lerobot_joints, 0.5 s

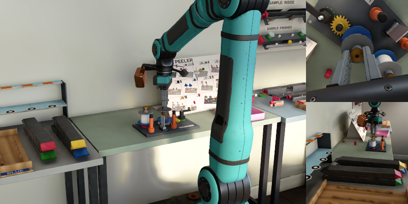R joints -14 -9 127 0 62 -56, 505 109 98, 0 0 -100, -94 34 0, 21. Camera -1042 405 568, 95 -15 -28, -16 -99 -1
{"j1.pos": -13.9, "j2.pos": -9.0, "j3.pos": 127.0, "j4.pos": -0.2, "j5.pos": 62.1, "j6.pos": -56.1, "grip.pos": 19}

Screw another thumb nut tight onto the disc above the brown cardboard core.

{"j1.pos": -13.9, "j2.pos": -9.1, "j3.pos": 127.1, "j4.pos": -0.2, "j5.pos": 61.8, "j6.pos": 13.7, "grip.pos": 12}
